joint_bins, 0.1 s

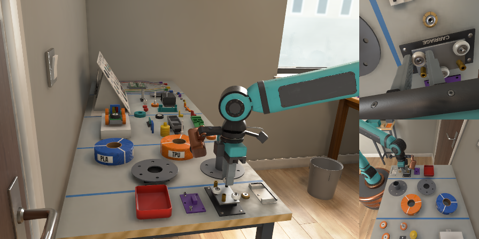R joints 17 -4 111 0 72 -23, 585 -155 50, 0 0 -100, -11 99 0, 23. Base. Camera 818 615 494, -11 -94 -32, -99 10 4

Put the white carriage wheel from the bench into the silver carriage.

128 128 128 128 128 128 40 128 128 128
